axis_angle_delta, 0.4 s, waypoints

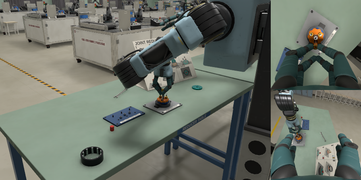R 418 -217 345, 30 76 -57, 95 -22 21, 112, tips 19 -66 131, 19 66 131, -19 66 131, -19 -66 131. L 336 3 98, 5 -7 -100, -94 -34 -2, 6, tips 18 10 130, 19 -13 131, -19 -4 130, -19 6 130. Base. Camera -191 931 525, 55 -75 -37, -81 -59 -1

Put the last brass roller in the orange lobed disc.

right position: 0.0 0.0 0.0; rotation: -0.21 0.98 -0.01 0.1; ring: 0.0 0.0 0.0
left position: 0.0 0.0 -1.0; rotation: 0.37 -0.93 -0.02 0.5; gripper: 0.0; thumb: 0.0 -1.4 -0.7; index: 0.0 2.4 -1.3; middle: 0.0 2.2 -1.5; ring: 0.0 -2.3 -1.4
base: 0.0 0.0 0.0
